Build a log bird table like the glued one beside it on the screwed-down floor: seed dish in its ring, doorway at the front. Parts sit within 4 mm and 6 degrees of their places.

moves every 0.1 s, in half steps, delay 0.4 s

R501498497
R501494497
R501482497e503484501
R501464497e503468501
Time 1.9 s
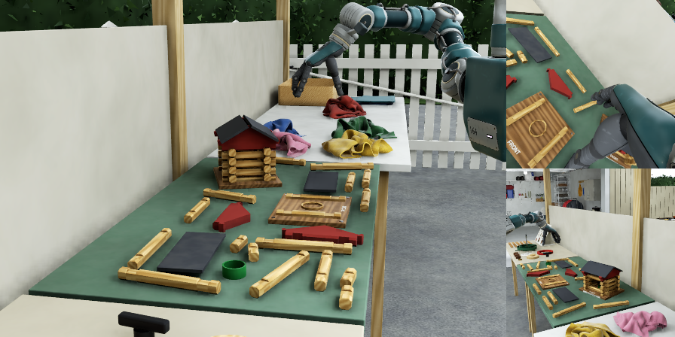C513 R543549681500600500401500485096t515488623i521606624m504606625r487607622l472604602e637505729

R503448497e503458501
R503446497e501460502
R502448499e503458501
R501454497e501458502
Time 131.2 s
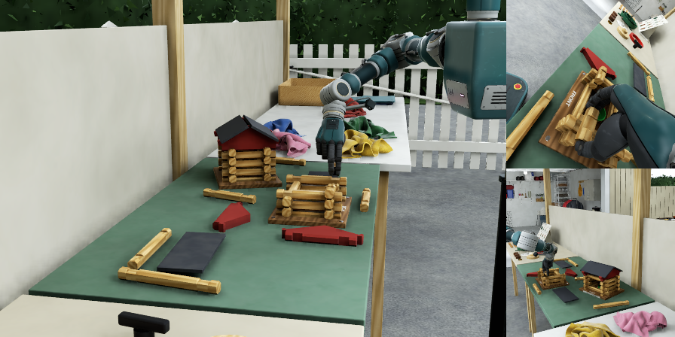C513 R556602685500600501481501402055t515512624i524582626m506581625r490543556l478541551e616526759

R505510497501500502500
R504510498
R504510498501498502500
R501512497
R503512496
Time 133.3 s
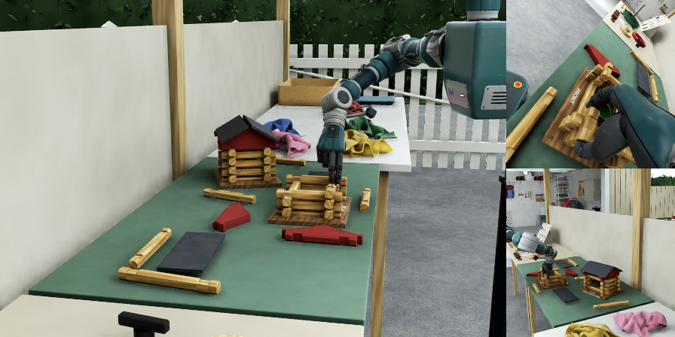C513 R556608685499600501482501402060t515509624i524584625m506584625r490543556l478541551e615528759

R501450497r500499503l500500503
R501436497r500500502l500500502
R501436497r500500502
R503448496
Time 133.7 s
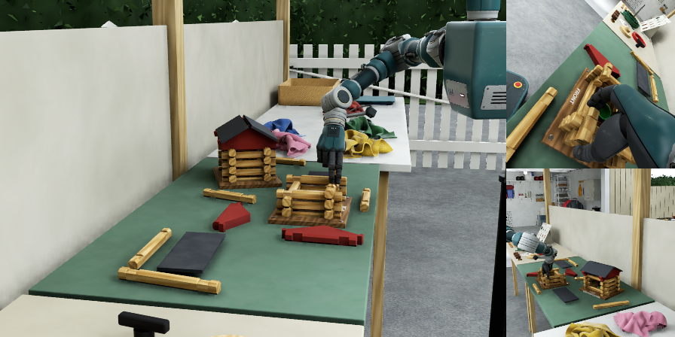C513 R556606685499600501482501402070t515504624i524589626m506589625r490540562l478540556e616527759

R503470496r500500501l501500501
Rr500500501
hold
hold
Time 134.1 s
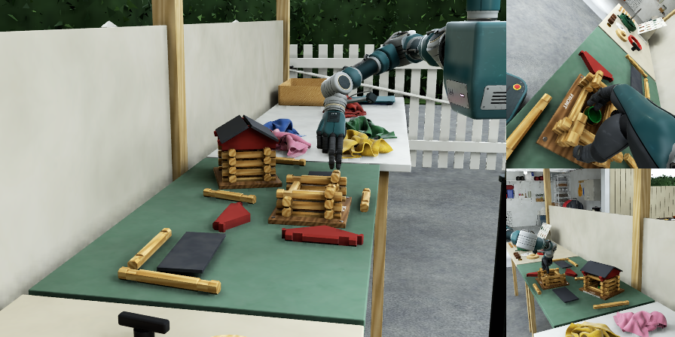C513 R556595685499600501481501402071t515504624i524589626m506589625r490540565l478540558e619523759

hold
hold
B498497502
B496491505
B493482510
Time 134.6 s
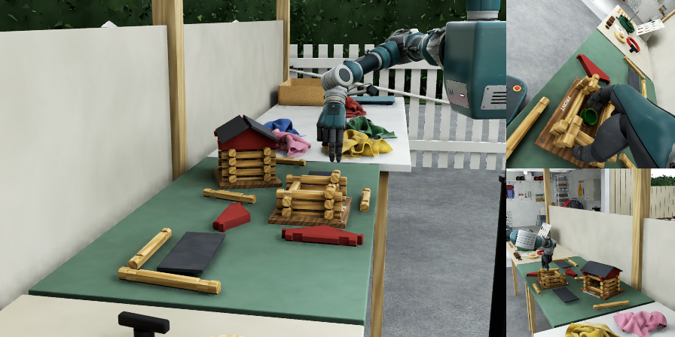C513 R557592685499600501482501402071t515504624i524589626m506589625r490540566l479540559e619523759

B490475514
R501500502 B487468517
B485463520
B483458523
B481454526
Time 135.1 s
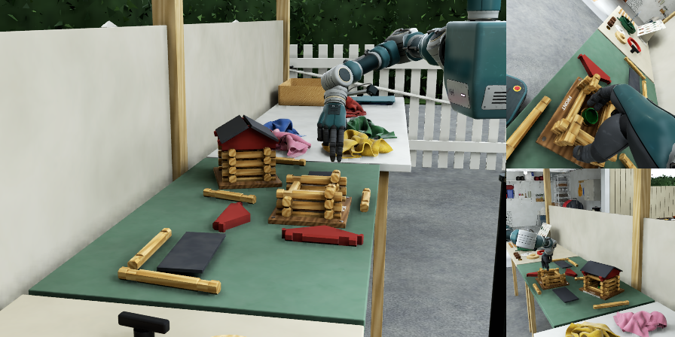C513 R557592687499600501483501401071t515504624i524589626m506589625r490540566l479540559e618522765

B480451527
B480450528
B480449528
B481450528
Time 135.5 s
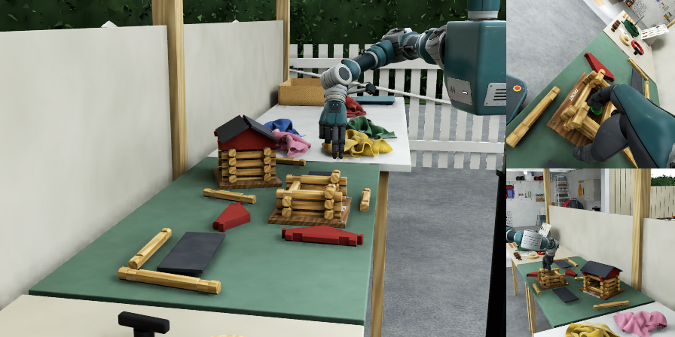C513 R560592698499600501489501401071t515504624i524589626m506589625r490540566l479540559e616523780

B481451527
B482454526
B483457524
B485462521
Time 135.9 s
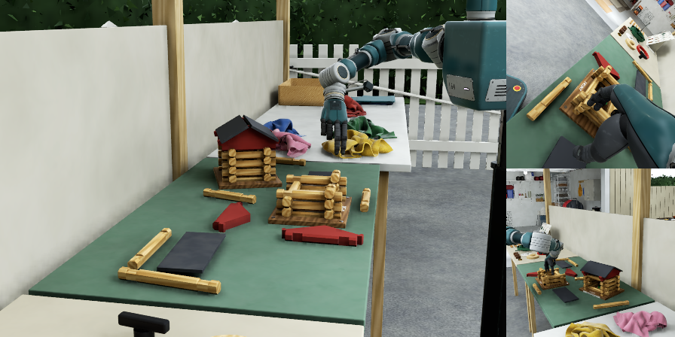C513 R562592712499600501497501400071t515504624i524589626m506589625r490540566l479540559e611523798

B487468517
B489475514
B492482511
B495488507
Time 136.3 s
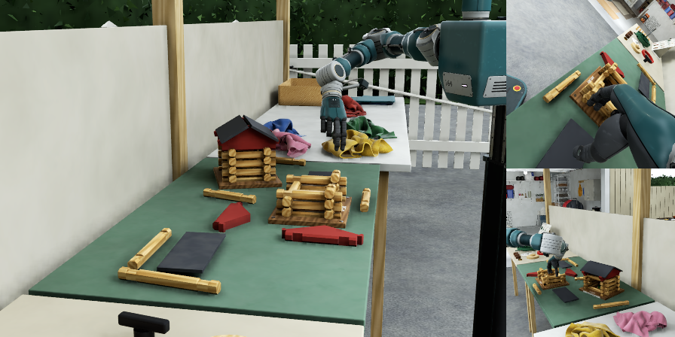C513 R562592725499600501504501400071t515504624i524589626m506589625r490540566l479540559e605523813

hold
hold
hold
hold
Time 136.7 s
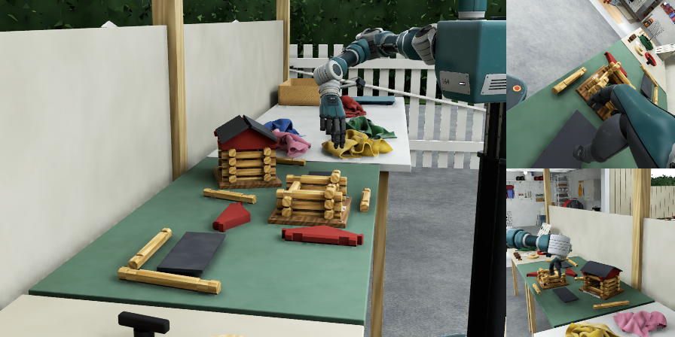C513 R562592732499600501508501400071t515504624i524589626m506589625r490540566l479540559e602523820

hold
R502496500i500501500m500499500
R502480500t500506500i500495500m500494500
R503462504t500512500i500489500m500488500
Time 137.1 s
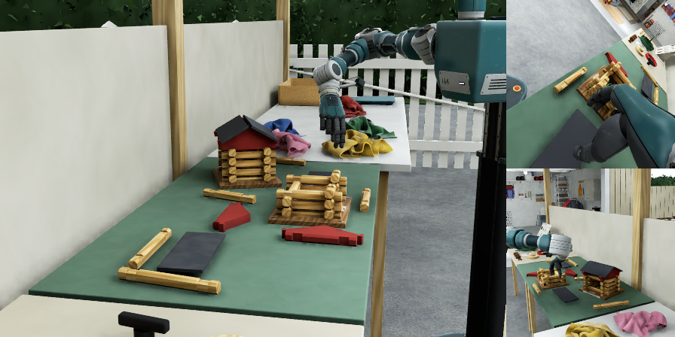C513 R562592732499600501508501400071t515504624i524589626m506589625r490540566l479540559e603523821

R498454533500502500500t500512500i500489500m500488500
R494456566500506500500t500511500i500489500m500488500
R491482602500512500500t500509500i500494500m500495500
R488508620500514500500t500502500i500494500m500496500
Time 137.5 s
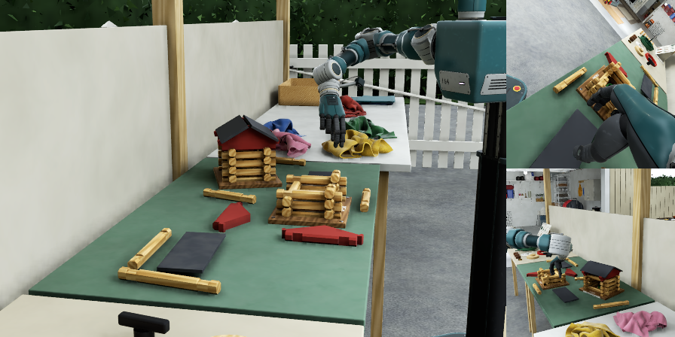C513 R562590732499600501508501400064t515507624i524587626m506586625r490540566l479540559e604522821

R486530627500518500500t500503500m500498500
R481536626502520500500t500502499i500497499m500497499
R475540623502520500500t501510498i499494498m500494498r500500498l500500498
R466540621502520502500t500501500i500499500m500499500r501500500l500499500
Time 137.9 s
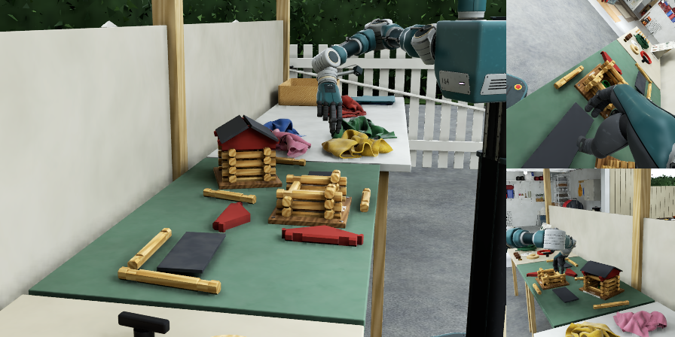C513 R561584748499600500503500400038t515521625i524574626m506573626r490540566l479540559e616511824

R453542615502522502500t500505500i500497500m500498500r500500499l500500499
R444542611502522500500t500496501i500503501m500503501r500500501l500500501
R432540603502520500500
R425540596502520500500
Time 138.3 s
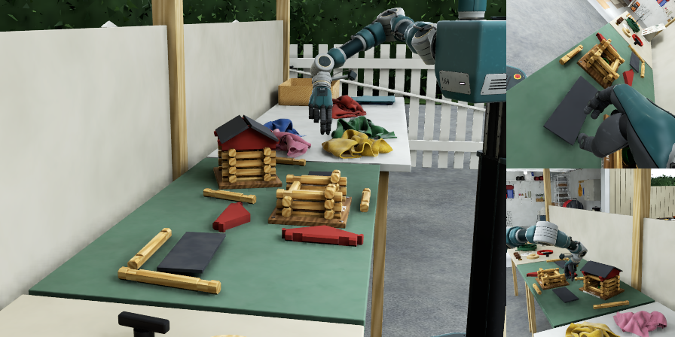C513 R556592773500600500489500401027t515526623i523568624m506568624r490540565l479539558e623507825

R417540589500520500500t500499500
R415542586500518500500
R417544579502516500500
R426546571502512500500
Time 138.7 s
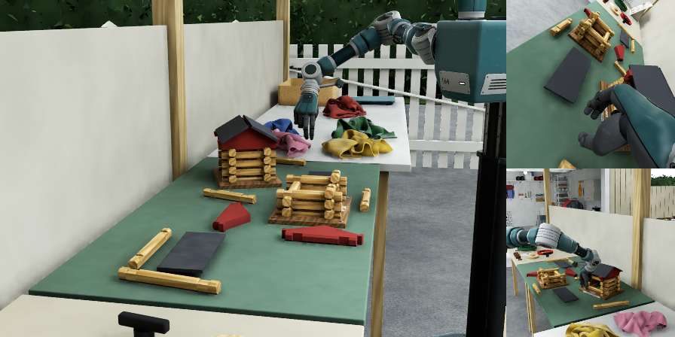C513 R543600795500600500475500403032t515523624i523571625m506570625r490540566l479539559e616513825

R448542549502508502500
R472536526
R491520508
hold
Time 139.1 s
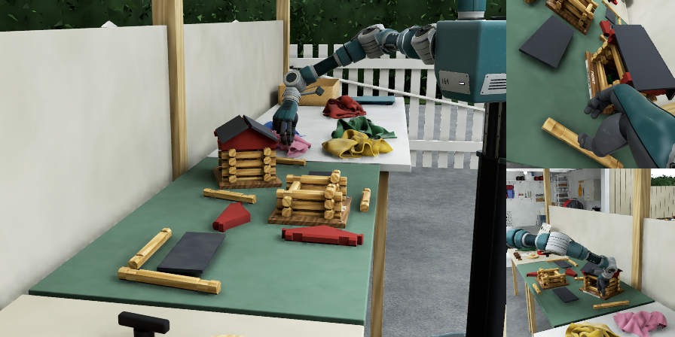C513 R525609812501600499463499407033t515523624i523571626m506571625r490540566l479539559e600526820

hold
R504498497
R502502498
R502518498500498500500
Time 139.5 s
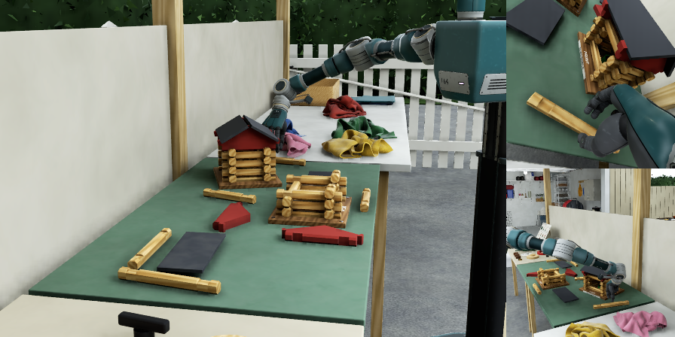C513 R519616818500600499461499408033t515523624i523571626m506571625r490540566l479539559e595531816

R501534496500496500500
R503542495
R503538495
R504522497502500500500
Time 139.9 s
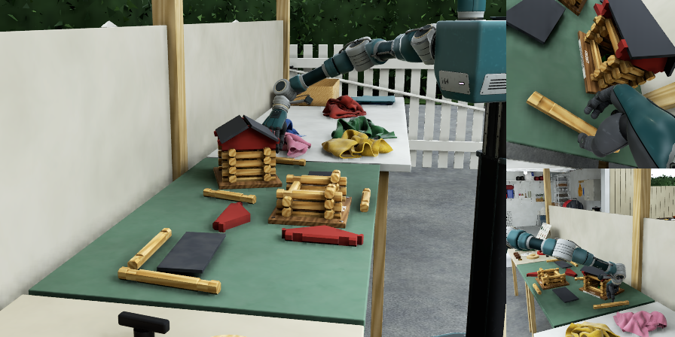C513 R519616818500600500461500408033t515523624i523571626m506571625r490540566l479539559e594532816

R504508497
hold
hold
Rt500503500i500497500m500497500
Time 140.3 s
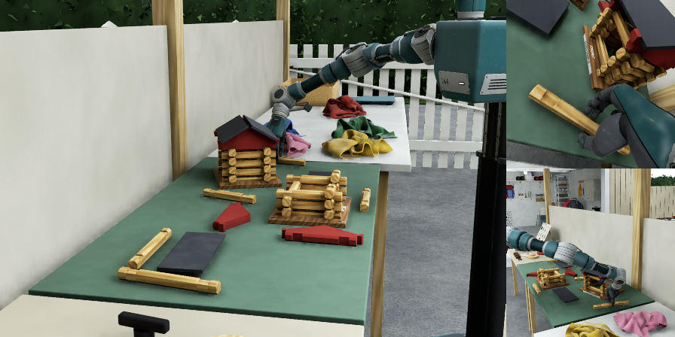C513 R519624817500600499462499407033t515523624i523571626m506571625r490540566l479539559e591538813

Rt500505500i500495500m500495500
Ri500494500m500495500
Rt500504500i500494500m500495500
Rt500504500i500494500m500495500
Ri500494500m500495500
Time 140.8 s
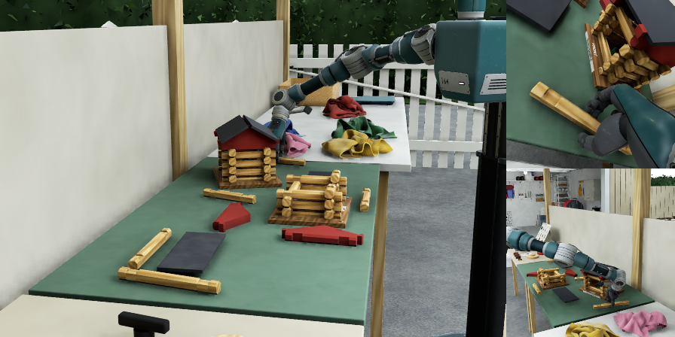C513 R519625817500600500462500407028t515526624i523568626m506568625r490540566l479539559e591538813

Rt499500500i500498500m500499500
Rt500508498i499496498m500497498r500500499
Rt501516495i499493497m500494497r500500497l501500497
Rt502521493i499491496m499492496
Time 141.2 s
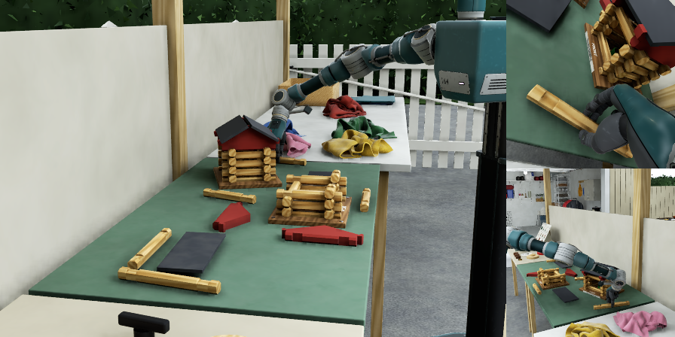C513 R519625817500600500462500407019t515528625i524562626m506563626r490540566l479539559e591538813

Rr500500497
Ri498490497m499491497r500500497l501500498
R504494497i498489497l500500498
R504480497r500500497l500500498
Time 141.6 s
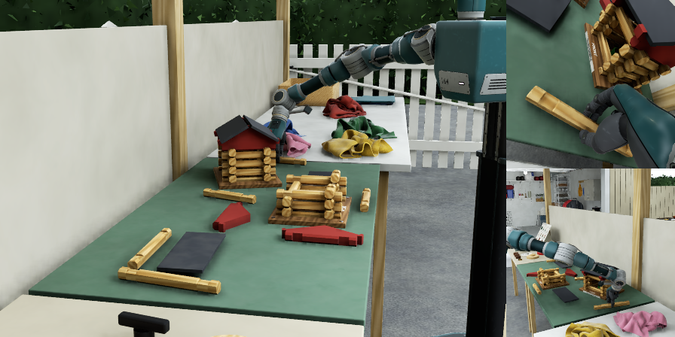C513 R519625817500600500462500407017t515530624i524562625m506562625r490540563l479539557e591538813

R504460497m500491496l500500498
R506430491500506500500r500501497l500501498
R512410479498514500500
R524406457498524502500
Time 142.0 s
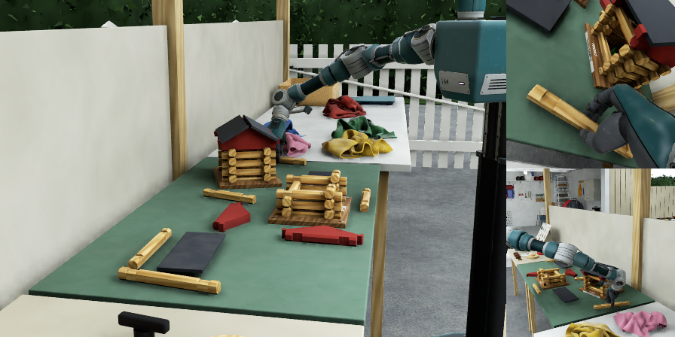C513 R519624817500600500462500407017t515530624i523562625m506562625r490540560l479539555e592537814

R535414436498532502500r500501499l500501498
R545430414498540500500
R552448400498546500500
R553468396498544500500r499501499l500501500
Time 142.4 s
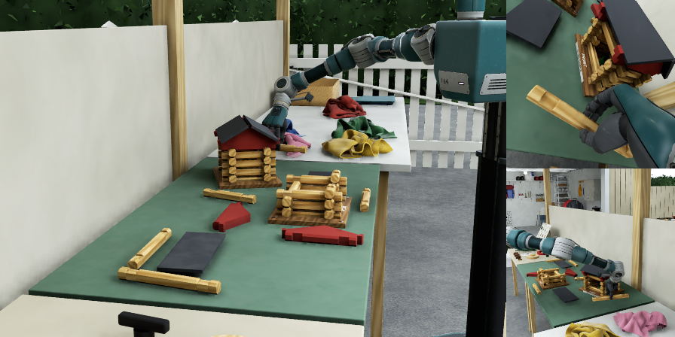C513 R521608813500600500454500411017t515530624i524562625m506562625r490541558l479540553e602525820

R549480405498540500500
R543488414498538500500
R533492429498532500500e500452490
R526494444498524500500
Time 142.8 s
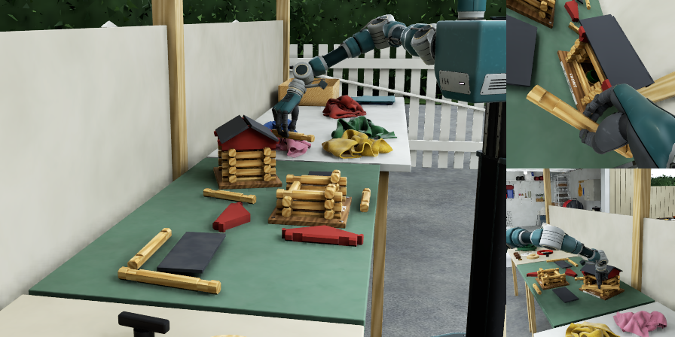C513 R531597796500600501430500429017t515530624i524562625m506562625r490542557l478541551e617509824

R520496455496518501500
R520498457496516499500e486478490
R522500455498516498500e500504502
R522500455500518498500e512526510
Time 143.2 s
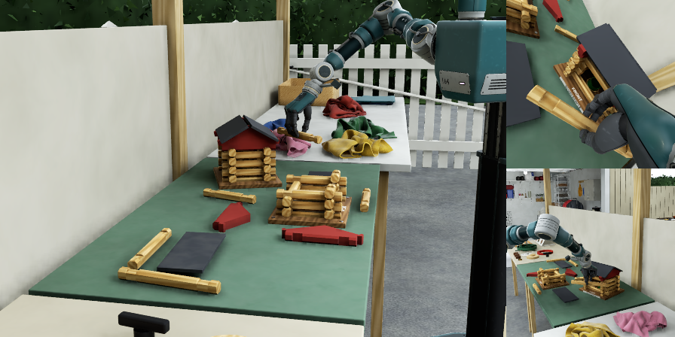C513 R538596782500600501416500446017t515530624i524562625m506562625r490542556l478542551e618498822

R524500453500522500500e515536513
R528500434500530498500
R530498411500538498500
R528498389500546500500
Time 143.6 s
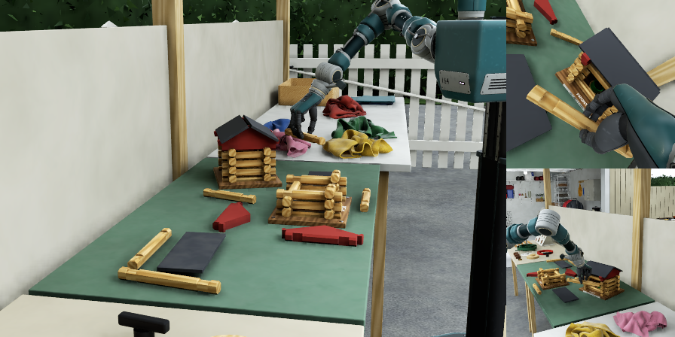C513 R542596774501600500410501457017t515530624i524562625m506562625r490542556l478542551e618497822

R521498378500550500500
R512498369500550500500
R501496367502546500500
R491496367502538500500
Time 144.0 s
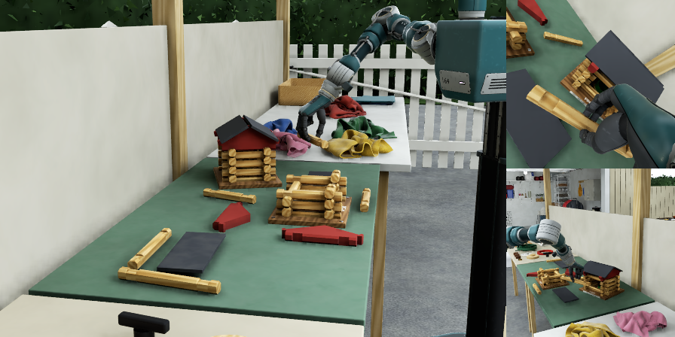C513 R547595758501600500402501480017t515530624i524562625m506562625r490542556l478542551e615510824

R483498369502528500500
R474498373502516498500e394594374
R464496375e411564374
R456496376500502500500e426544378
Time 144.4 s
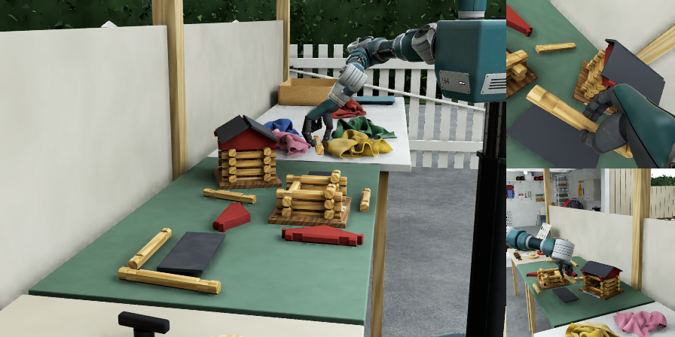C513 R547594732500600499401500512017t515530624i524562625m506562625r490542556l478542551e589538811

R454498378e438534379
R452500379e449522381
R450504379e459516382
R454514387e471512390
